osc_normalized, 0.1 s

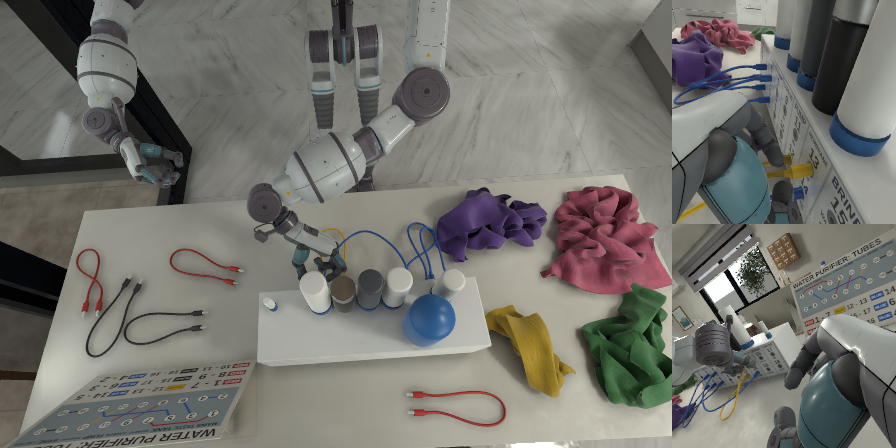R 475 -482 183, 9 90 -42, 98 -2 17, 12, tips 24 36 133, 26 81 136, 9 55 93. L 785 -120 86, 61 -1 -79, 0 -100 1, 8, tips 24 -38 133, 26 -79 135, 9 -54 93. Base. Camera 1049 -53 970, -43 -2 -90, 6 100 -5

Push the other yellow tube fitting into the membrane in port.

[0.000, 0.000, 0.000, 0.000, 0.000, 0.000, 0.81, 0.000, 0.000, 0.000, 0.000, 0.000, 0.000, 0.000, 0.000, 0.000, 0.007, -0.004, 0.000, 0.001, 0.000, 0.027, 0.85, 0.000, 0.000, 0.000, 0.000, 0.000, 0.000, 0.000, 0.000, 0.000, 0.000, 0.000, 0.000]
